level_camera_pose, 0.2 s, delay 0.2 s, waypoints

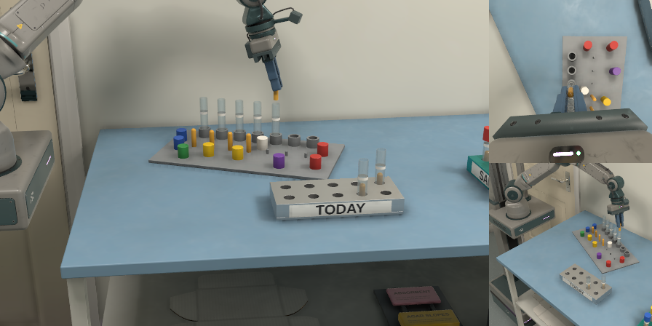R 69 486 1693, 26 96 -5, -19 1 -98, 11. Base. Camera 1492, -1 38 93, 100 1 0
R517621673526596495481501402011 B500500500

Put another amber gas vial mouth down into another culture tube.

R517627673526596495480501402009
